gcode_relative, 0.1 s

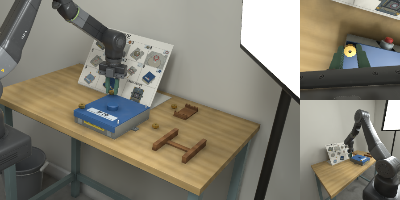R 564 -173 72, 0 0 -100, 31 -95 0, 25. Base. Camera -645 -1076 716, 79 46 -41, 54 -84 9

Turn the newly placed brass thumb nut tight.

G91 G1 X0.3 Y-0.1 Z-0.2 A0.0 B0.0 C0.0 S40.4
